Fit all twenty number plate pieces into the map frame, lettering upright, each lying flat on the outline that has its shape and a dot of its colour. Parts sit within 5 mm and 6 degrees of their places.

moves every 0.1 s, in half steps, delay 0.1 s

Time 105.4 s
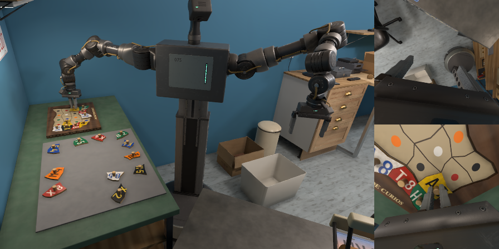C527 R313670625500600500400500500015e366566622 L626615465500600500401500515110e652525517

hold
hold
hold
R500500500500500500515
hold
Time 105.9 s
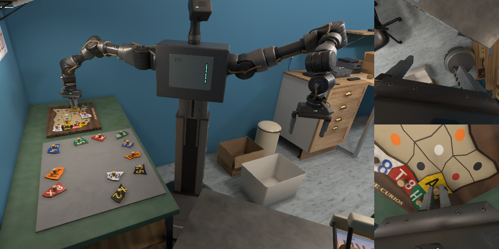C527 R314671625500600500400500500015e366566622 L626615465500600500401500515110e652525517

hold
hold
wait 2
R500492500
R499482499
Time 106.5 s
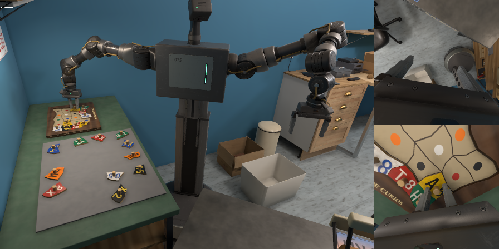C527 R314671625500600500400500500030e367566622 L626615465500600500401500515110e652525517

R501472496
R504468487
R510470473
R514478455
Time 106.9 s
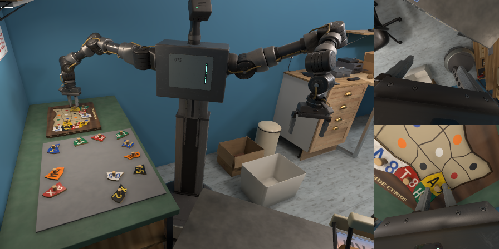C527 R314665624500600500400500500030e367562623 L626615465500600500401500515110e652525517

R520488430e504488504
R527494409e501496501
R536498392e500498500
R541500381499500499500e491504489
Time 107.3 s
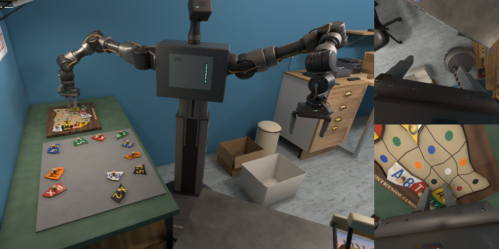C527 R318663609500600501400500500030e368559624 L626615465500600500401500515110e652525517

R548500374e486508480
R554500371e480508472
R558500375e477512466
R562500373e473518456
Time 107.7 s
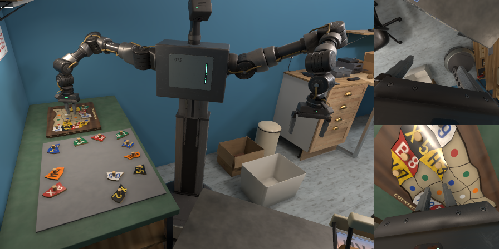C527 R328663583500600500400500500030e366560620 L626615465500600500401500515110e652525517

R565500376
R569500380
R575500380
R578500383
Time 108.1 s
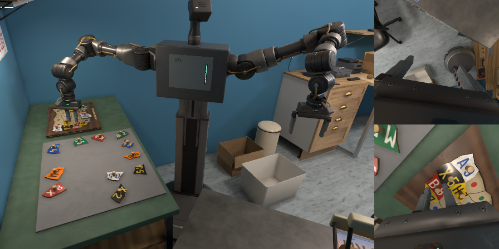C527 R341662558500600500400500500030e360563610 L626615465500600500401500515110e652525518

R582500387
R586500389
R591500393
R592500397
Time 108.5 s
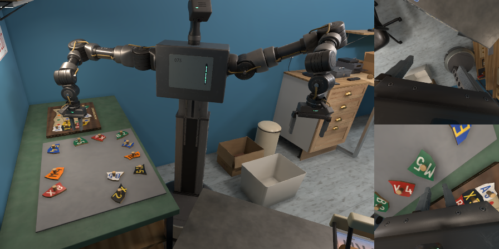C527 R360662533500600500400500500030e351568587 L626615465500600500401500515110e652525517

R597500401
R601500403500500500500e493522367
R604500408e506518357
R607500411e515514356
